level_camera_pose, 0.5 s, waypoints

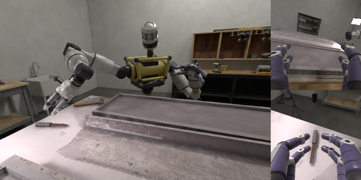R -559 359 800, -71 70 -3, -5 -1 100, 45, tips 29 -36 235, 29 35 234, -29 35 234, -29 -35 234. L 446 221 1088, -49 7 -87, -86 -22 47, 202, tips 29 117 235, 29 -117 234, -29 -117 234, -29 117 234. Camera 488, -1 30 95, 100 3 0
R360590450429570497495499600045t500500500i500500500m500500500r500500500 L612555522451507413414478547202t500500500i500500500m500500500r500500500

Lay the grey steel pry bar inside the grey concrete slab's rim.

R350598446436577505507500600046i500501500m500501500
